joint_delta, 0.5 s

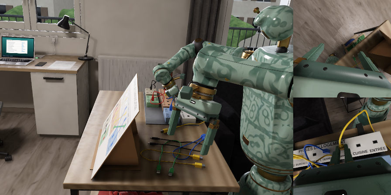R joints 112 56 -125 98 -102 120 -5, 363 -347 67, -66 1 -76, 2 100 0, 14. L joints 137 59 -116 109 -120 107 -134, 503 344 237, 20 15 -97, 57 -82 -1, 110. Torso joints 269. Base. Camera 662 932 582, -7 -93 -36, -100 5 6

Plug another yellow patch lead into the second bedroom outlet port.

R488500502499500488505486 B500500500
